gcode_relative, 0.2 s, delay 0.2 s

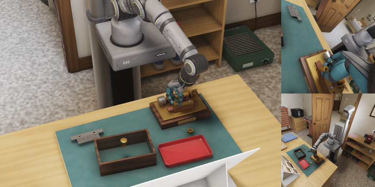R 520 40 94, 15 6 -99, -91 -37 -16, 13, tips 13 27 104, 21 53 105, 4 52 103. Base. Camera 1693 -472 1221, -73 23 -65, 33 94 -3

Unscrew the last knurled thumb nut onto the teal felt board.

G91 G1 X0.1 Y0.2 Z0.6 A0.1 B-0.6 C21.6 S0.0
M100 (thumb) -2.1 -11.4 6.2
M100 (index) 0.9 6.3 2.3
M100 (middle) 0.1 4.5 2.9
